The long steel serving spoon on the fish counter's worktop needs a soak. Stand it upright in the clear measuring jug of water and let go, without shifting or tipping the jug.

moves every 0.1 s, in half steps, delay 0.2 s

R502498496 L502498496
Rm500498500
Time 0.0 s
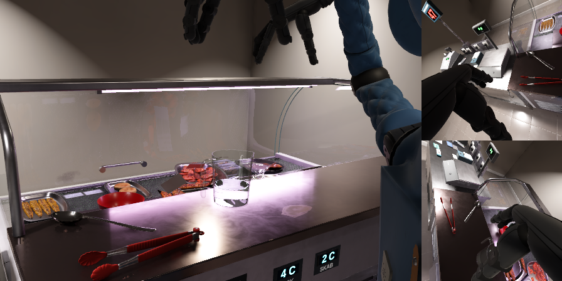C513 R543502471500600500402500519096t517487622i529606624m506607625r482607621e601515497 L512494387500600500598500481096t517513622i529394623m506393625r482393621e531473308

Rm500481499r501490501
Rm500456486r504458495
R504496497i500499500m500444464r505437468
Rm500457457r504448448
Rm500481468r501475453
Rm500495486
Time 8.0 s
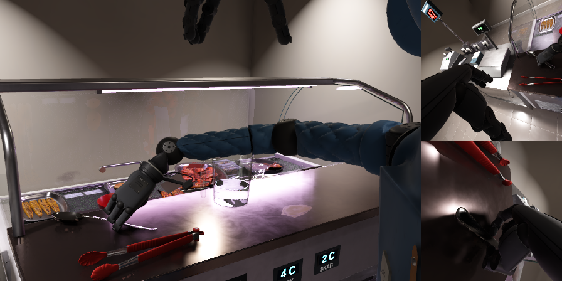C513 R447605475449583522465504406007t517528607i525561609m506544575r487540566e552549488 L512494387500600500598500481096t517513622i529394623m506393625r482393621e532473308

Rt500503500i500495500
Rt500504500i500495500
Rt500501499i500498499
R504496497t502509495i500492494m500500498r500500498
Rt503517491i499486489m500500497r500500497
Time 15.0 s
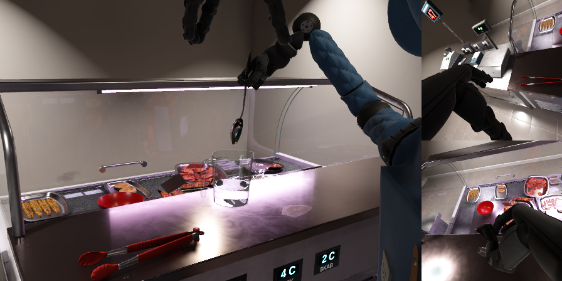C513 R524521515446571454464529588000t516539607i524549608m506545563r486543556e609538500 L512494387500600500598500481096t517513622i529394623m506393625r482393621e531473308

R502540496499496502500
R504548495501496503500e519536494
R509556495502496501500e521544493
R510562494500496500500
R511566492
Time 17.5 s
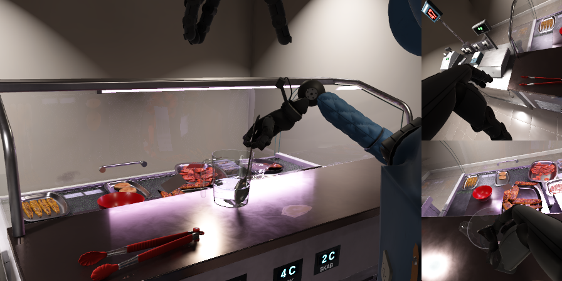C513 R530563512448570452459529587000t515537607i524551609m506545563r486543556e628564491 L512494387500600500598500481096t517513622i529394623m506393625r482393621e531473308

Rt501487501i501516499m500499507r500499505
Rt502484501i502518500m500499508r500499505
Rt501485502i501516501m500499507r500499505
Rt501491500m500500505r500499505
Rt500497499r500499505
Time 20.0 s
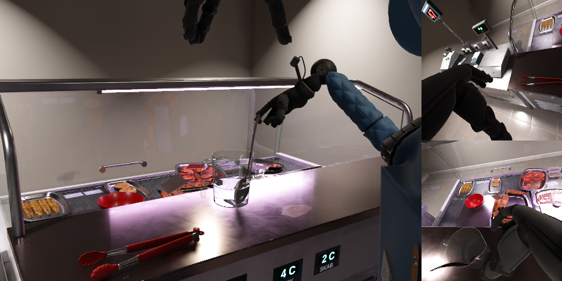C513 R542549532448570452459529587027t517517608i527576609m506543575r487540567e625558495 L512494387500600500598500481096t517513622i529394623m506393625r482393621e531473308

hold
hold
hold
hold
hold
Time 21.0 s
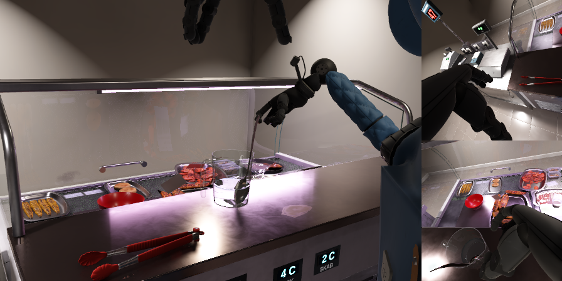C513 R542549532448570452459529587027t517517608i527576609m506543575r487540567e624558495 L512494387500600500598500481096t517513622i529394623m506393625r482393621e531473308

hold
hold
hold
hold
hold
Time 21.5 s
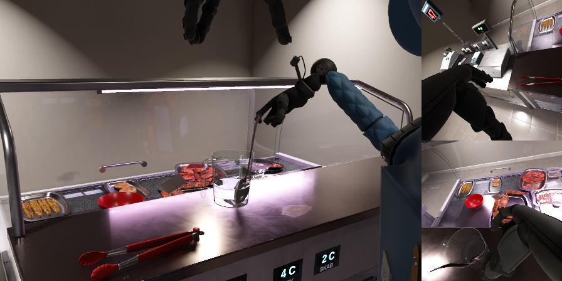C513 R542549532448570452459529587027t517517608i527576609m506543575r487540567e624558495 L512494387500600500598500481096t517513622i529394623m506393625r482393621e531473308

done
